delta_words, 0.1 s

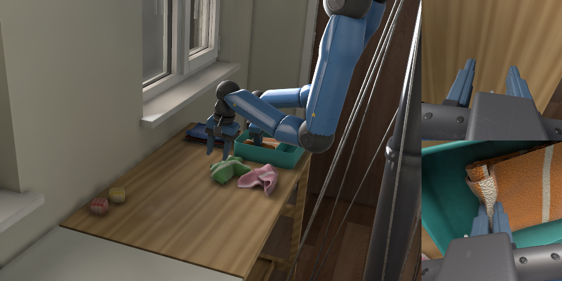R 237 821 1938, 11 96 26, 38 -28 88, 9. L 52 672 1498, -10 99 14, 91 14 -38, 46. Base. Camera 875, 2 39 92, 100 -4 0

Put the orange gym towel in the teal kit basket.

R left 3 down 6 near 6 tipaway 0 close 3 L right 0 B500500500
